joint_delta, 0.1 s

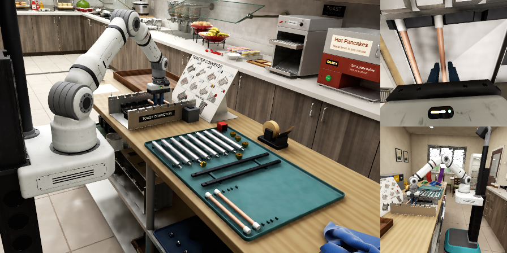R joints -38 52 79 0 49 123, 570 393 54, 0 0 -100, -100 -9 0, 21. Torso joints 582. Base. Camera -152 -1054 635, 50 77 -39, 85 -52 6

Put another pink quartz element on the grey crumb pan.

R500476499500525500500 B500500500
